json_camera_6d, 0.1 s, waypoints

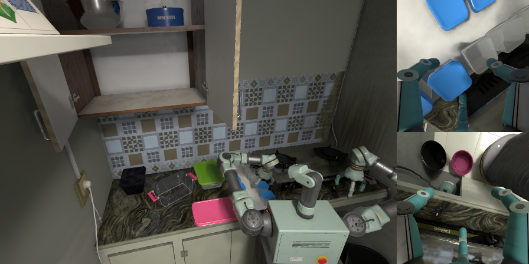R 874 334 1188, 4 90 43, -100 2 6, 118, tips 0 -67 147, 58 34 146, -58 34 146. L 428 340 1402, -3 70 71, -22 -70 68, 99, tips 0 58 146, 49 -29 147, -50 -29 147. Base. Camera 1864, -4 -90 -43
{"right": {"position": [0.874, 0.334, 1.188], "rotation": [-0.044, 0.430, -0.902, -0.998, 0.019, 0.057], "gripper": 0.118, "thumb": [0.000, -0.067, 0.147], "index": [0.058, 0.034, 0.146], "middle": [-0.058, 0.034, 0.146]}, "left": {"position": [0.428, 0.340, 1.402], "rotation": [-0.976, 0.134, -0.173, -0.217, -0.698, 0.683], "gripper": 0.099, "thumb": [0.000, 0.058, 0.146], "index": [0.049, -0.029, 0.147], "middle": [-0.050, -0.029, 0.147]}, "base": [0.000, 0.000, 0.000]}

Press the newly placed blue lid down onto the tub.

{"right": {"position": [0.874, 0.334, 1.187], "rotation": [-0.044, 0.431, -0.901, -0.998, 0.020, 0.058], "gripper": 0.118, "thumb": [0.000, -0.068, 0.146], "index": [0.058, 0.033, 0.146], "middle": [-0.058, 0.033, 0.146]}, "left": {"position": [0.426, 0.316, 1.390], "rotation": [-0.976, 0.135, -0.173, -0.217, -0.702, 0.678], "gripper": 0.098, "thumb": [0.000, 0.058, 0.146], "index": [0.048, -0.030, 0.147], "middle": [-0.048, -0.030, 0.147]}, "base": [0.000, 0.000, 0.000]}
